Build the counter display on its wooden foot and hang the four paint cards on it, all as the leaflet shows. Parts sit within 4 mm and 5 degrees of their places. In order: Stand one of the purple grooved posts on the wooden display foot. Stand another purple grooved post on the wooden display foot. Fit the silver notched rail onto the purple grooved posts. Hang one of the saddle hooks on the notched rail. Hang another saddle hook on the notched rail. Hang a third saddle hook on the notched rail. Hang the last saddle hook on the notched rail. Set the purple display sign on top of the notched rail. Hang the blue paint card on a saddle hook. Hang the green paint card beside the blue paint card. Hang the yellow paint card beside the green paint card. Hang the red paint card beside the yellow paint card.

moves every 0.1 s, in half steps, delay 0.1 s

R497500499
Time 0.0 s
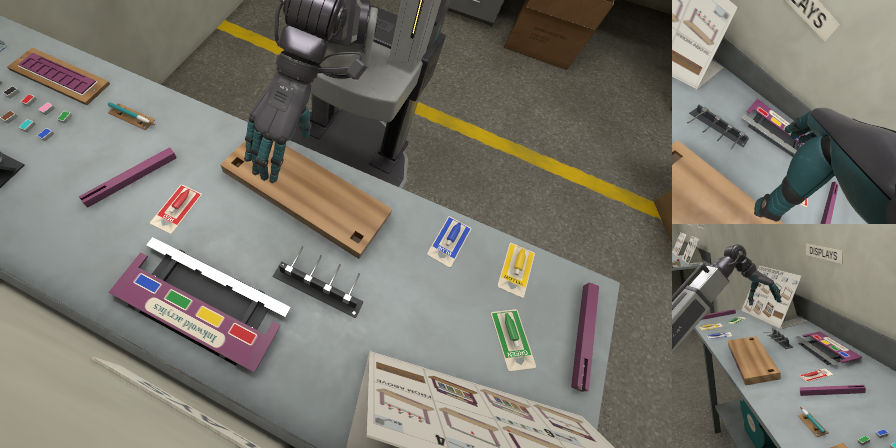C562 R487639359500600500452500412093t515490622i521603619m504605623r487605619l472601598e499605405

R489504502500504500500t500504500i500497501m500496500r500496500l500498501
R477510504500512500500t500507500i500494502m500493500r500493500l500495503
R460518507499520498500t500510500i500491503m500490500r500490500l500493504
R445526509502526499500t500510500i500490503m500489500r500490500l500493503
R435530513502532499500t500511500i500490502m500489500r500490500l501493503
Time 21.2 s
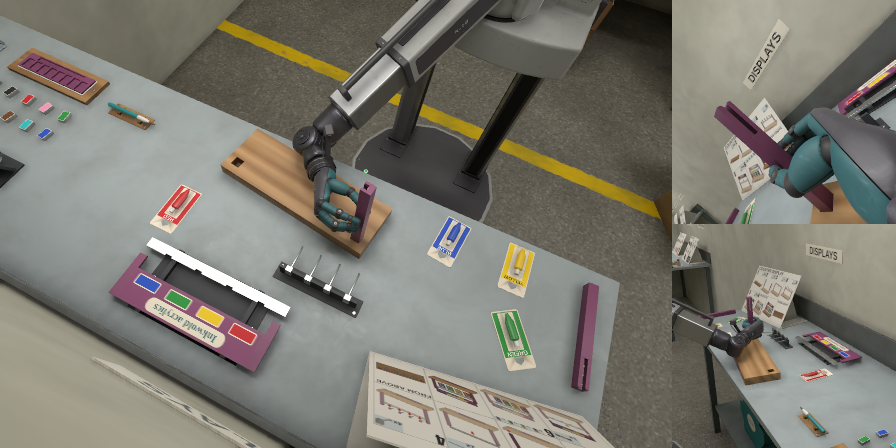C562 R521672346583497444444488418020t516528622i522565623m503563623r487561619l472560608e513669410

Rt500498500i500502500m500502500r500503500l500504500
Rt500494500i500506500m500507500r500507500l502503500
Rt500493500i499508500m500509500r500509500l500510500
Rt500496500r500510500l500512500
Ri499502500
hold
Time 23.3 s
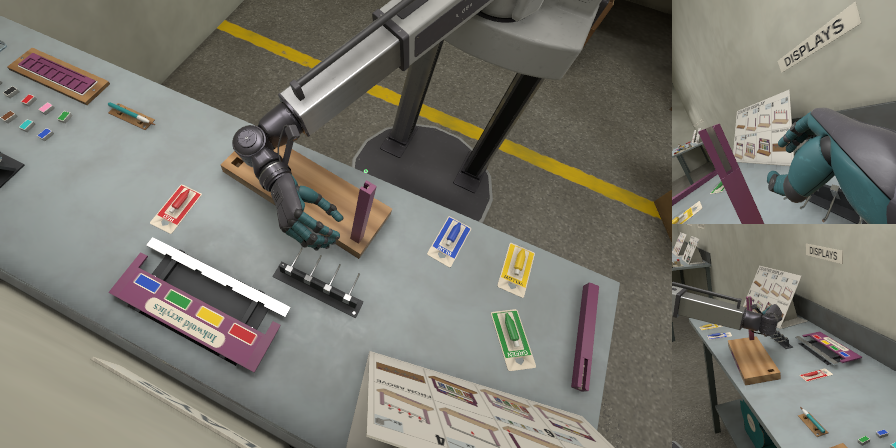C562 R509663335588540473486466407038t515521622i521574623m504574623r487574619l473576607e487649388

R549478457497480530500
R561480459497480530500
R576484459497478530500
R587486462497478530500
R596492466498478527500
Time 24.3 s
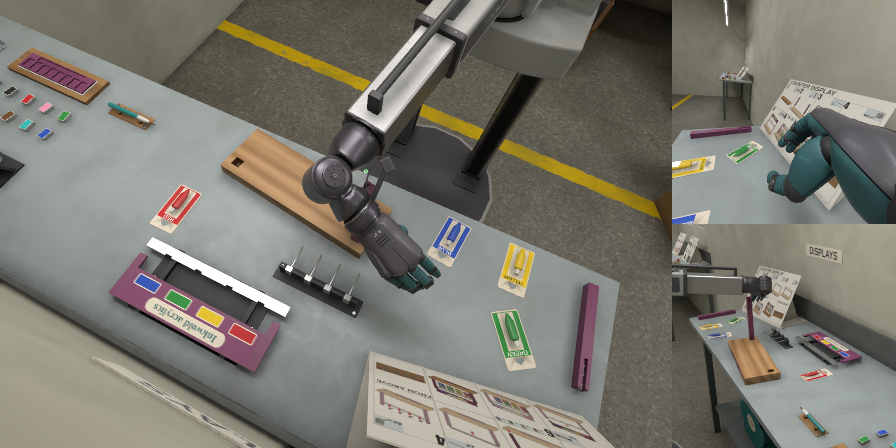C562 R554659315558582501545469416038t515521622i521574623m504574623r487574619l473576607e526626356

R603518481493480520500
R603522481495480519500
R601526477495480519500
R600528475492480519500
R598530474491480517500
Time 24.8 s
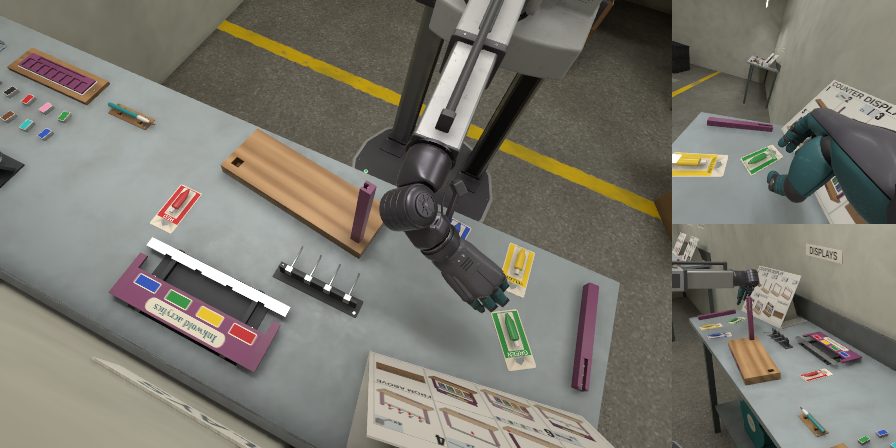C562 R580665310542591506564476427038t515521622i521574623m504574623r487574619l473576607e548625348

R597532475491478517500
R596536473492478519500
R595536471491478517500
R595536471491478517500
R595536471491480517500
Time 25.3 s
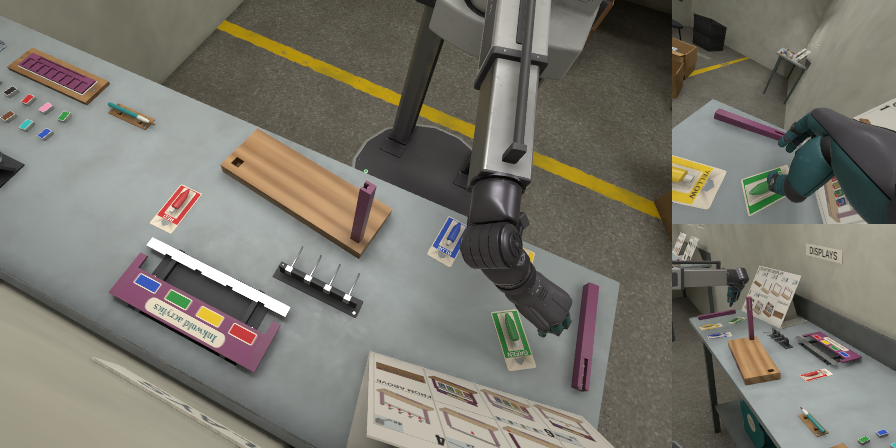C562 R606675302524597506581483444038t515521622i521574623m504574623r487574619l473576607e574629336

R596538473491480517500
R594536474491480517500
R586534477492480514500
R573530482494484513500
R557522487494488510500
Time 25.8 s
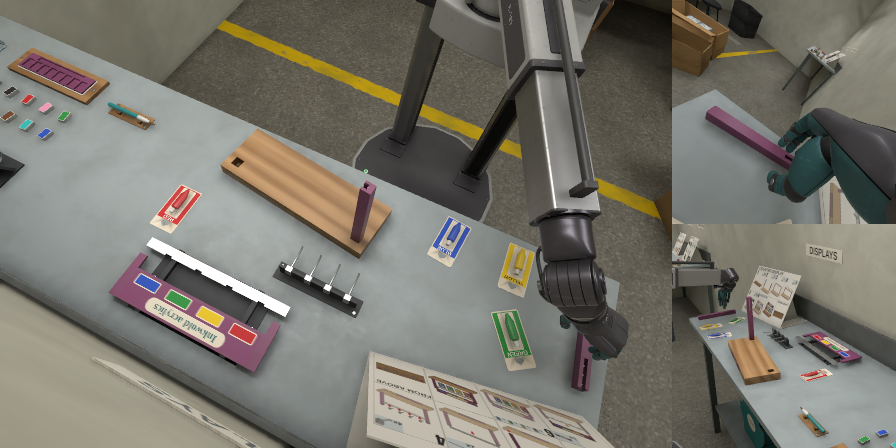C562 R632685295507600502592494462038t515521622i521574623m504574623r487574619l473576607e601634326

R540512490495492508500
R520506495498496504500
R506502499
hold
hold
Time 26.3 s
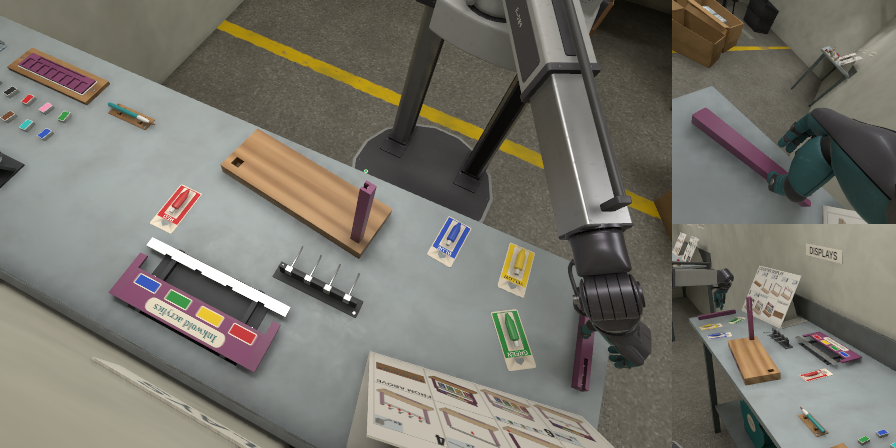C562 R642689292501600500595499468038t515521622i521574623m504574623r487574619l473576607e611635322

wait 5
R496498500
hold
R496498500
hold
hold
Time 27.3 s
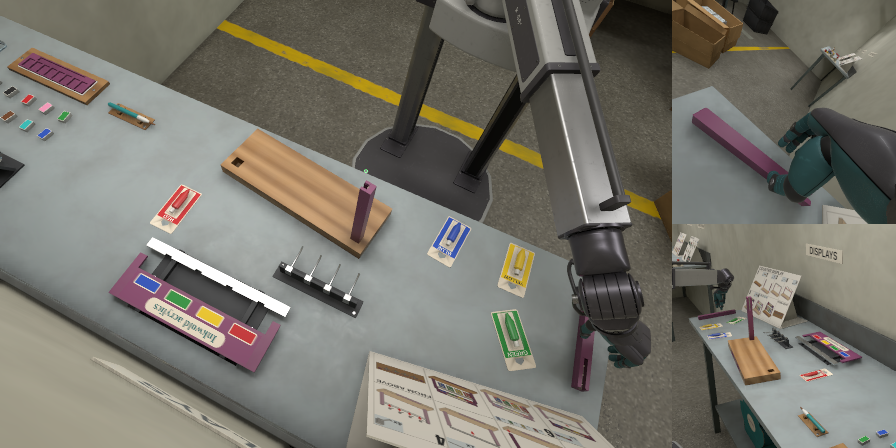C562 R641689292501600500595499468038t515521622i521574623m504574623r487574619l473576607e611635323

R496512500500498500500
R494528501
R494534501
R496534500t500502500i500499500m500498500r500498500l500498500
R497530499t500501500m500499500r500497500l500497500
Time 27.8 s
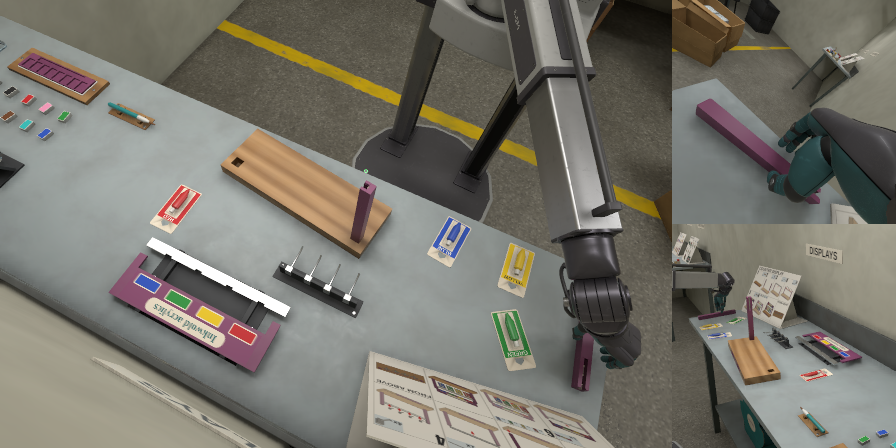C562 R640696292501600500595499469037t515521622i521573623m504574623r487574619l473576607e610641322

R499524498t501507499i500497500m500498500
R498512501t500501500i500499500
R498504501t500502500i500499500
Rt501509498i500495499m500497499
Rt500501500i500497500m500497500r500497500l500494500
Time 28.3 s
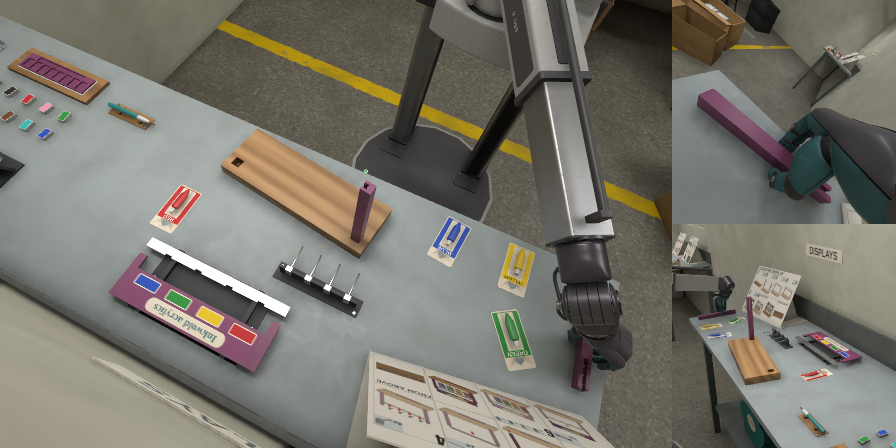C562 R640699292501600500595499469029t515527621i521570623m504571623r487571619l473573607e610644322

Rt500502501i500497500m500496500r500495500l500492500
Rt499501501i500498500m500496500r500495500l500493500
Ri500497500m500496500r500495500l500494500
Rt500504500i500497500m500496500r500495500
Rt500504500i500497500m500496500r500495500l500496500
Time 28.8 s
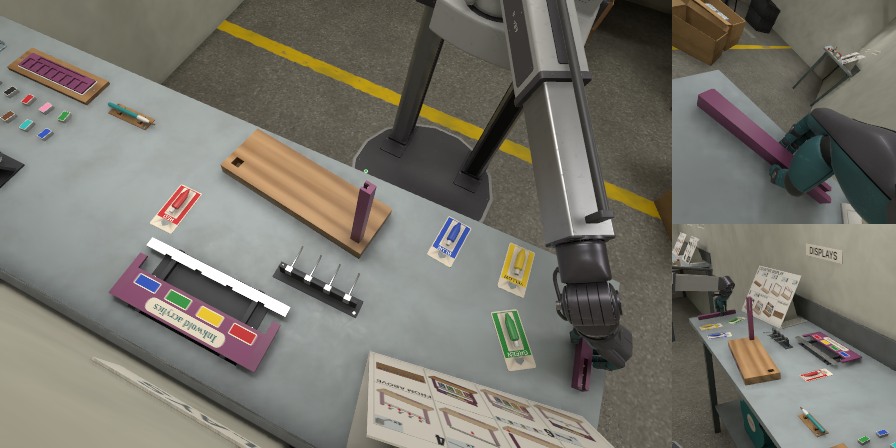C562 R640699292501600500595499469021t515530622i521566623m504566623r487564619l472563608e610644322

Rt500499500i500496500m500496500r500495500l500497500
Rt500504499i500499500m499500500r501499500l500500501
Rt501513496i500496499m500499499r501498499
Rt502521492i500493498m500497498
R497490499t502521492i500490497m500495498r500496499
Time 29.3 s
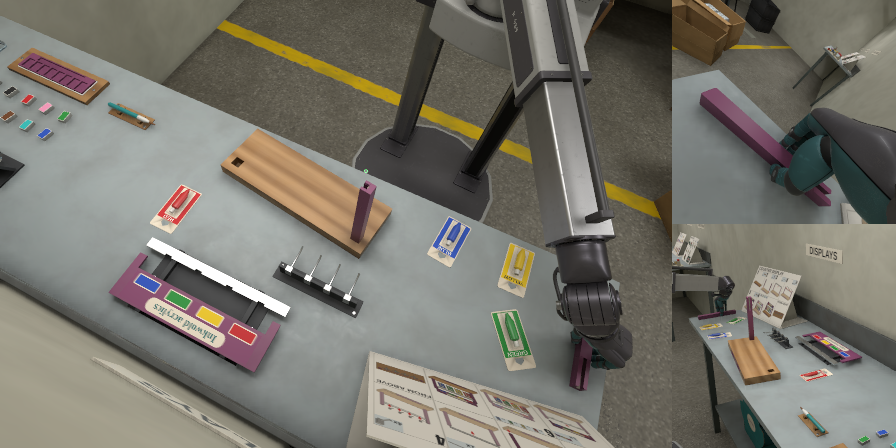C562 R640699292501600500595499469018t516531622i521565623m504564623r488562620l472562608e610644322

R497472499i500488497m500493498
R485458502498502501500i499487497l500499500
R464448503492504502500t500519493
R440442505486508504500
R419444509481510507500
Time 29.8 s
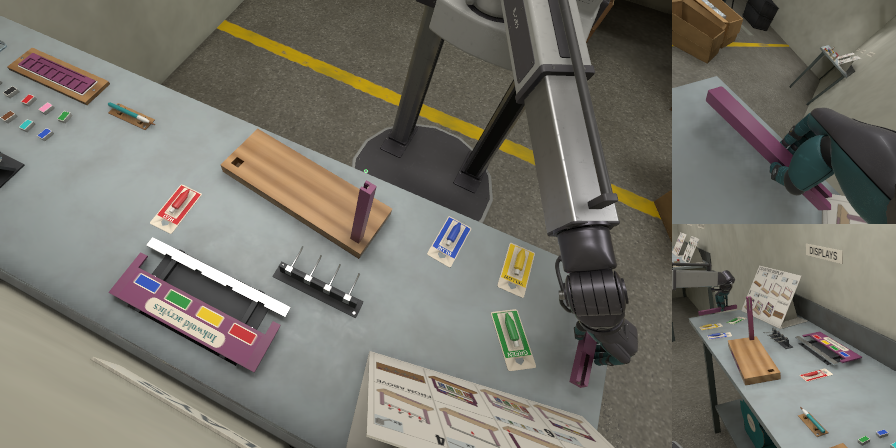C562 R633688293499600494594499465017t516532621i520565623m504563623r487561620l472561608e605634327

R408448510478512511500
R403452514478514511500
R403454516477514512500
R402460519477514512500
R402460519477514512500
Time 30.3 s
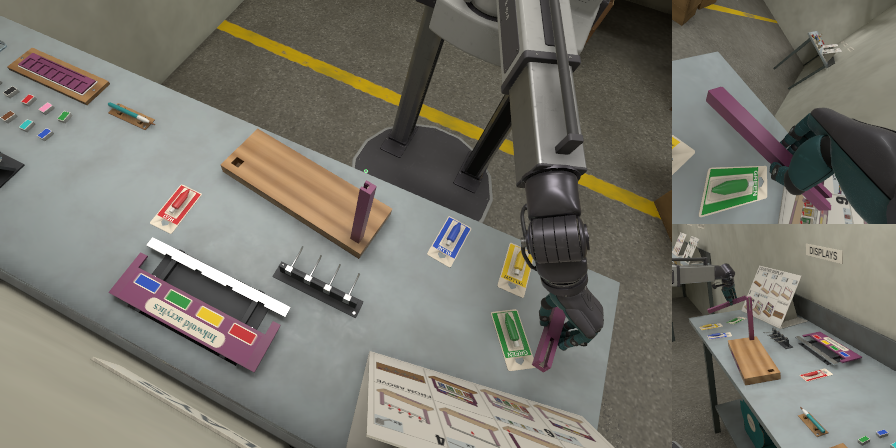C562 R610676296488596475589499455017t516532622i520565623m504563623r487561620l472561608e592625340

R403460521478514513500
R402460523476514514500
R400462525477516516500t499519493
R403462525479516515500
R405460524479516515500
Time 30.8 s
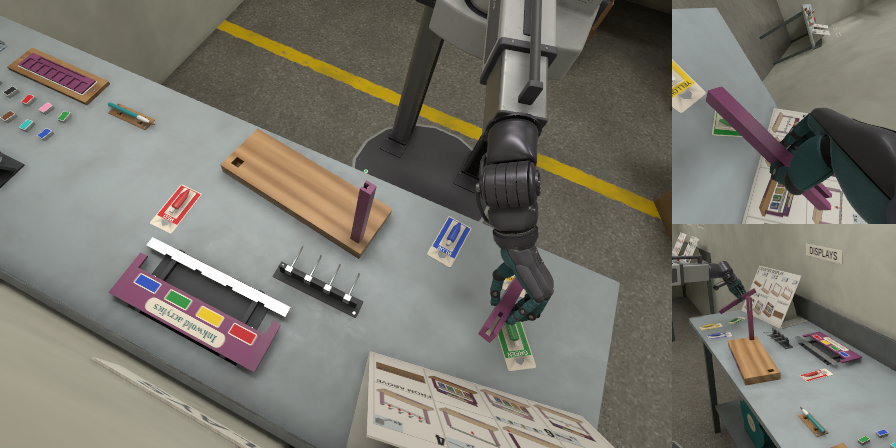C562 R580664302470585457582499442017t516532622i520565623m504563623r487561620l472561608e575618362

R404460527477516516500
R403460528477516516500
R404462527480518517500
R404462527480518517500
R404462530480518517500t498519492i501488497
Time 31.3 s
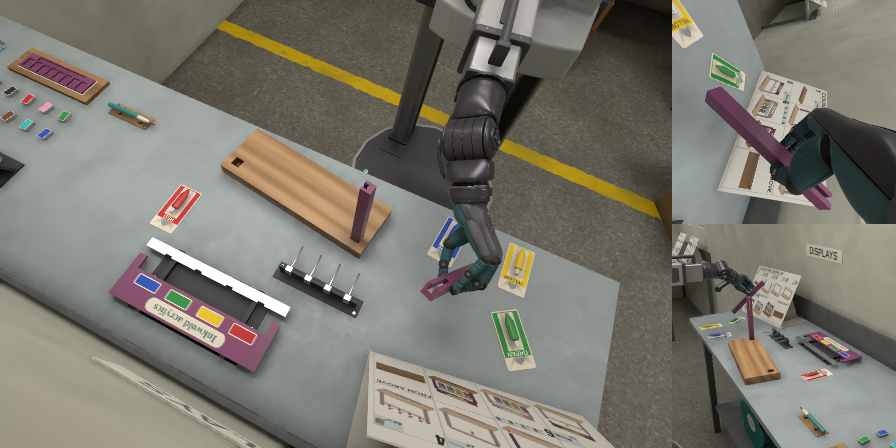C562 R553652310451569447572497431017t516532622i520565623m504563623r487561620l472561608e564615377

R404464530480520517500
R404468530481522518500
R405470531482522517500
R405472536482522517500
R404476539482524517500
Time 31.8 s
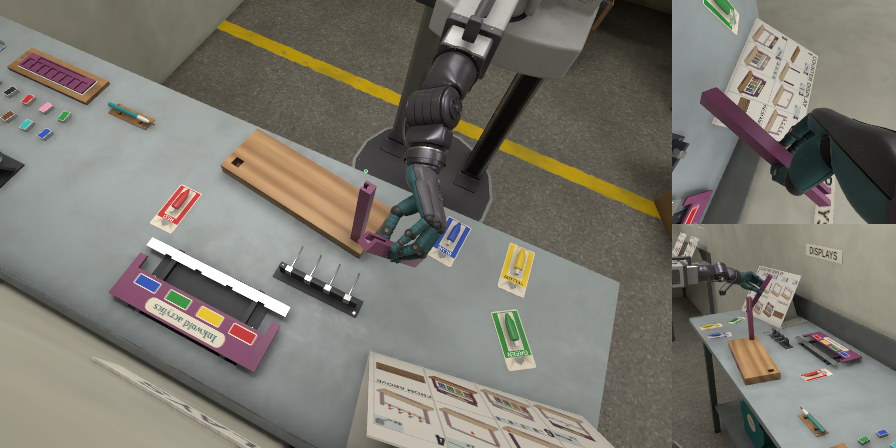C562 R529643318434553447560494420017t515532622i522564623m504563623r487562620l472561608e556614387

R405482540485524518500
R406488545487526517500
R408492548489528516500
R411498553491528517500
R412506560493530516500
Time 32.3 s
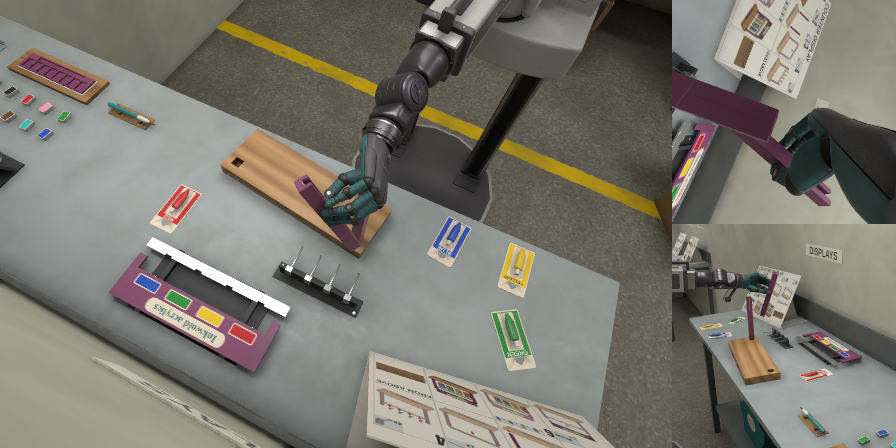C562 R504638331415534459541491409017t515532622i522564623m504563623r487562620l472561608e548617396

R416514562495530515500
R418518565497532514500
R421524571499532514500
R423530574501534513500
R427534576503536512500
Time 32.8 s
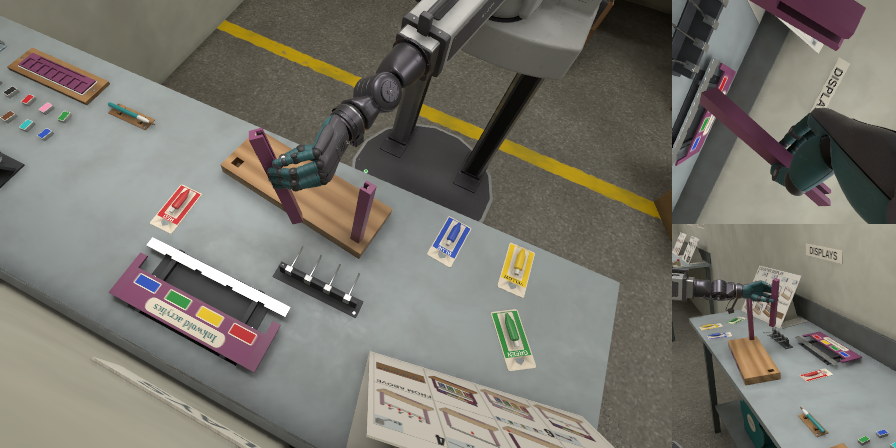C562 R479642352403519487512492401017t515532622i522564623m504563623r487562620l472561608e540626405

R431534576504538511500
R435534574506538510500
R441534573508538509500
R446532570510538508500
R451532566511538507500
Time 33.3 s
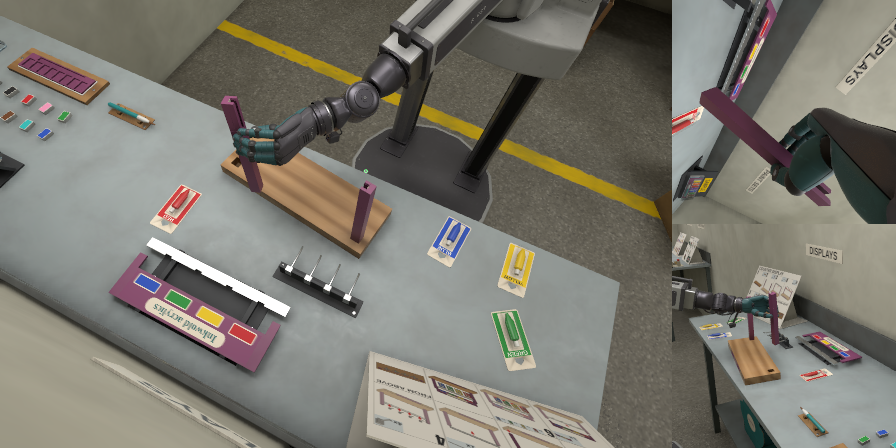C562 R463649374403509521478497402017t515532622i522564623m504563623r487562620l472561608e534636408

R455532564511538507500t500520493m501494498r501495498
R461530556510536506500
R468524547509532504500
R475520536508526502500
R484516524507518500500t500520492m500495498r500497499
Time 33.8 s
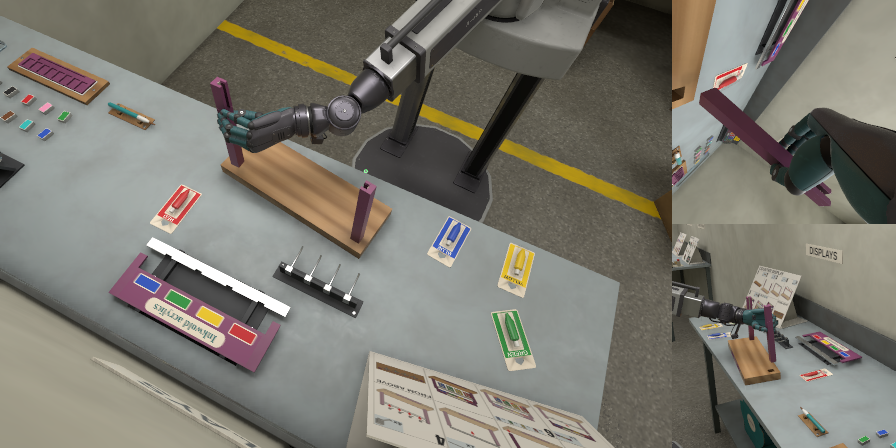C562 R453656391413501550450503413017t515531622i522564623m505563623r488561620l472561608e527643406

R491510512504512500500
R496504505
hold
hold
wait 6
R498502497
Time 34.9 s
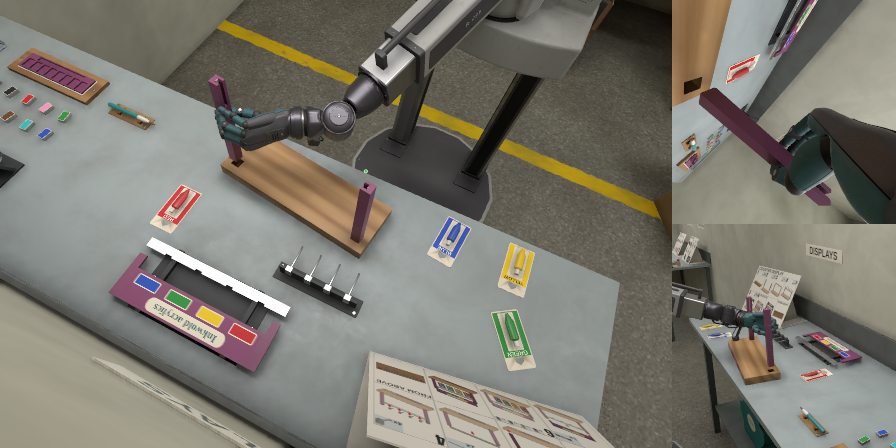C562 R452657393416500554446505416017t515532622i522564623m504563623r487562620l472561608e526644405

hold
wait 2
R500502500
R499506498
R499510498502500499500
R497510499
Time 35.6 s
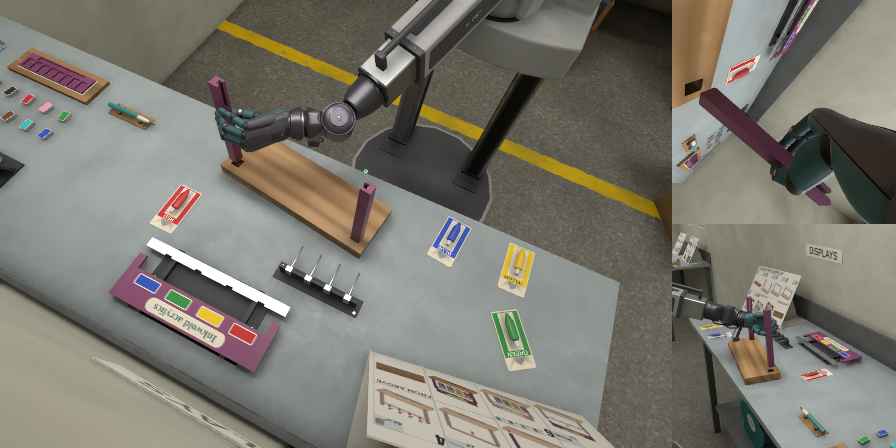C562 R452658392416500554446505416017t515532622i522564623m504563623r487562620l472561608e526645405

R497510499502500499500t501520492i499489497
R498510497
R498512497503502501500
R499512498
R500510500502500499500
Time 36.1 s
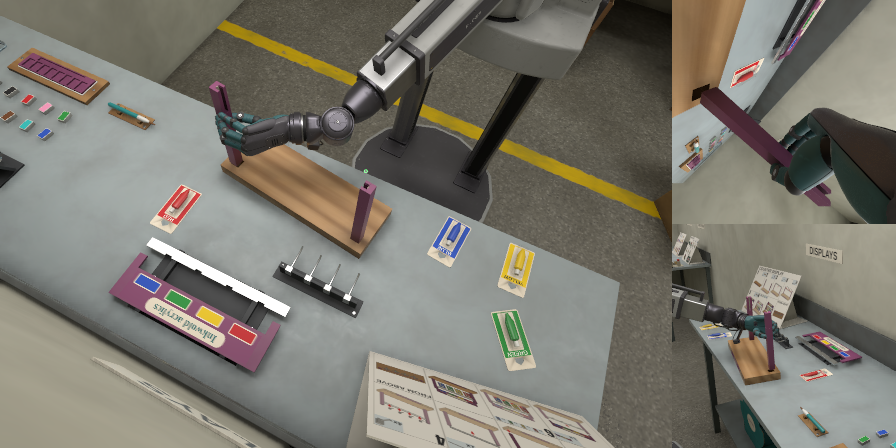C562 R452661392417499555445507417017t515532622i521564623m504563623r487562620l472561608e526648404

R500510500
R499510498
R499510498
R499510498
R497510499
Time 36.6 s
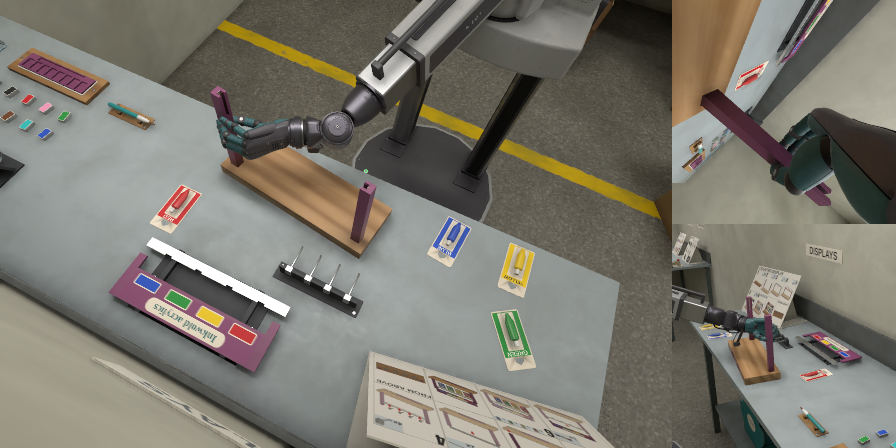C562 R452663392416500555445507417017t515532622i521564623m504563623r487562620l472561608e526649404

R497510499
R500512500
R500512500
R499510498
R499510498
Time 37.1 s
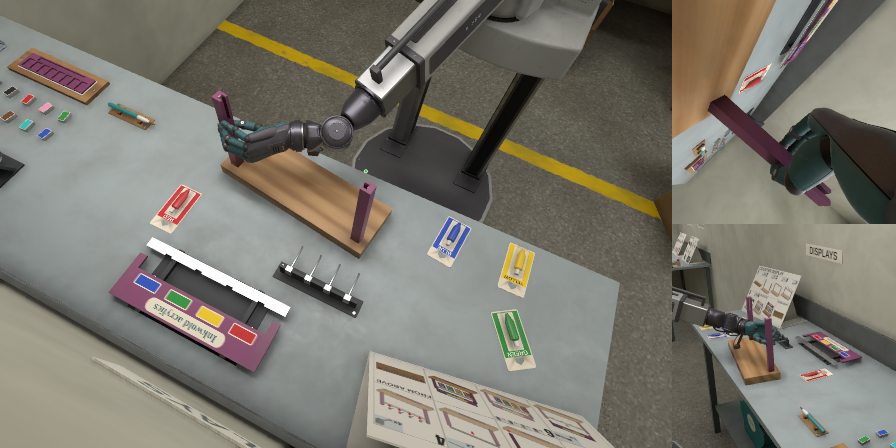C562 R452666392416500555445507417017t515532622i521564623m504563623r487562620l472561608e525652404

R499510498
R499508498
hold
R499500498
hold
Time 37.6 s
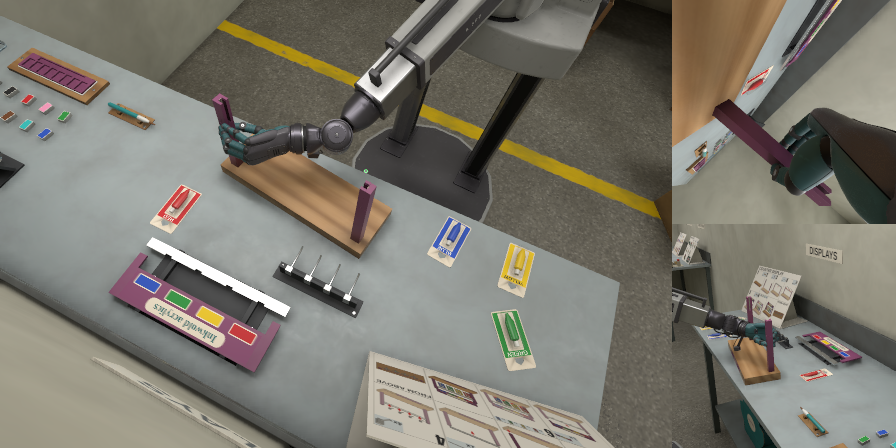C562 R452668392416499555445507417017t515532622i521564623m504563623r487562620l472561608e525653404

hold
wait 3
Rt501513496i499493499m500496499r500497499
Rt500503499i500498500m500499500r500499500
Rt500499500i500501500m500501500r500501500
Ri500501500l500501500
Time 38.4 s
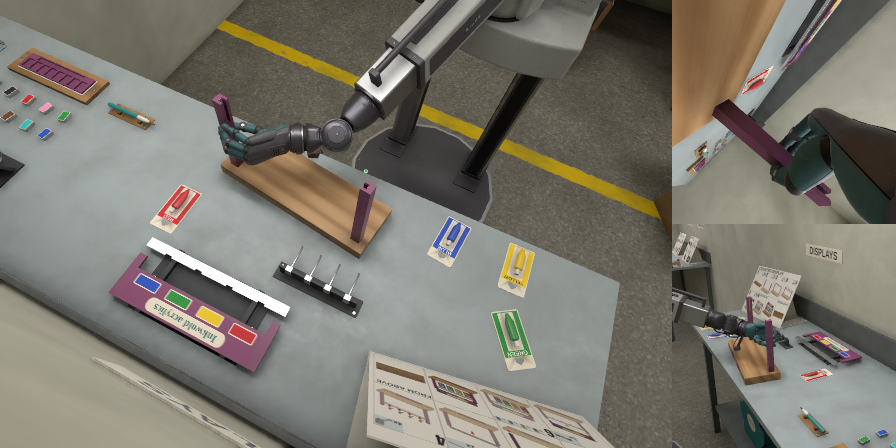C562 R452668392416500555445507417019t515531622i521565623m504564623r487562620l472561608e525653404

Rt500500499i500502500m500501500r500501500l500502500
Rt500499500m500501500r500501500
Rt500497500i500503500m500504500r500504500l501503500
Rt500492500i500507500m500507500r500509500l500509500
Ri500507500m500507500r500509500l500511500
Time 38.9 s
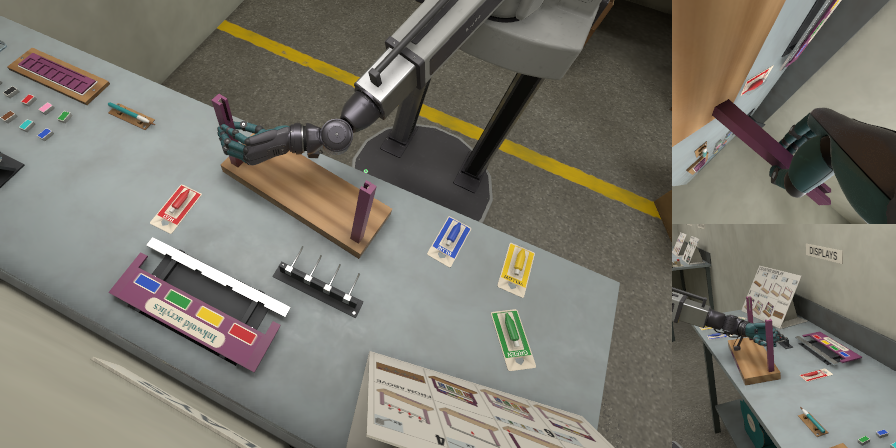C562 R452668392416500555445507417025t515528622i521568623m504567623r487566620l473564608e525653404

Ri500504500
Rt500499500l500505499
Ri500499500
R504500495
R520500486
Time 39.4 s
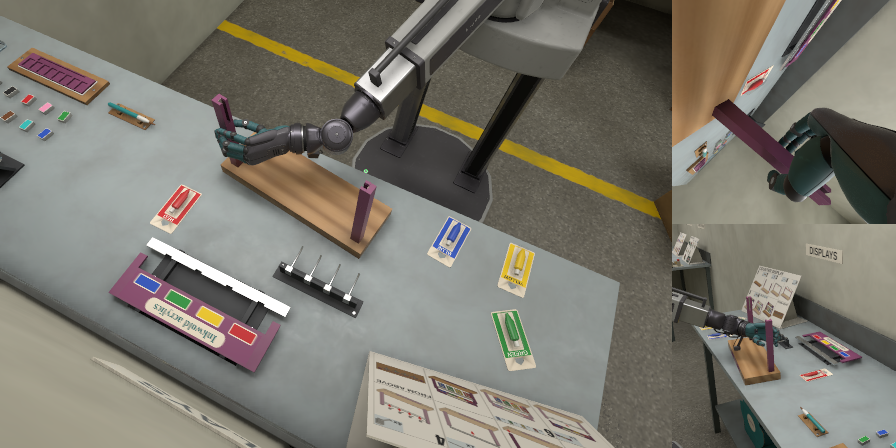C562 R452668392416500555445507417036t515522622i521573623m504573623r487574620l472575608e526653404

R532502476500498500500
R541502466493494497500
R534504463489490493500
R517504466482484490500
R501506471478480487500
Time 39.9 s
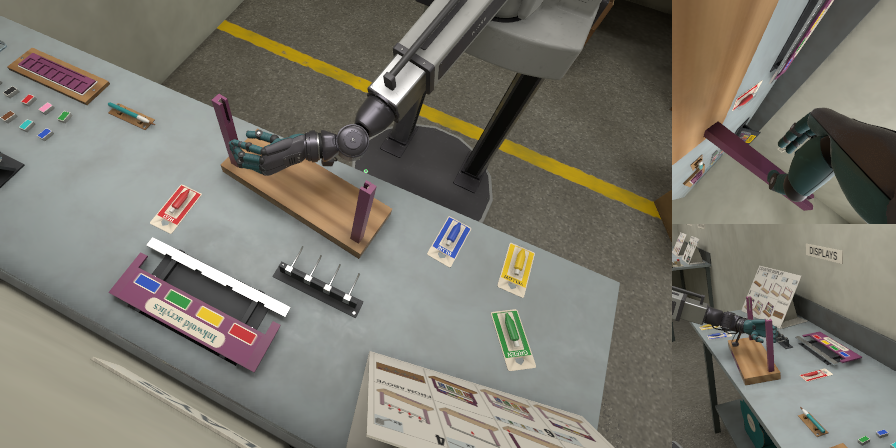C562 R460669384413506550450504413036t515522622i521573623m504573623r487574620l472575608e532652401

R493506476477478486500
R489508478476476484500
R489508478475476482500
R489510478477478481500
R489510478478480478500
